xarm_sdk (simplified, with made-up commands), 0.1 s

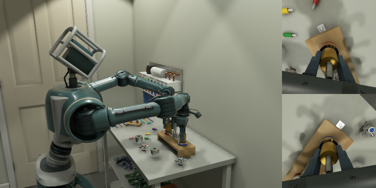R 560 -93 897, 1 -1 -100, -64 -77 0, 36. L 558 67 896, 0 0 -100, 81 -59 0, 36. Base. Camera -88 -1172 1444, 35 91 -24, 93 -37 -3
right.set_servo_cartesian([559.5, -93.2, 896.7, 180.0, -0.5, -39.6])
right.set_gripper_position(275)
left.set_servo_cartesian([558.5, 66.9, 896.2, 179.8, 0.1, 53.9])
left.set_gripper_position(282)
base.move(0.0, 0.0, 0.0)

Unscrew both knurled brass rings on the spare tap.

right.set_servo_cartesian([559.6, -93.2, 895.7, 179.5, -0.2, -10.1])
right.set_gripper_position(200)
left.set_servo_cartesian([558.4, 66.9, 896.1, 179.8, 0.1, 82.9])
left.set_gripper_position(207)
base.move(-0.1, 0.2, 0.0)
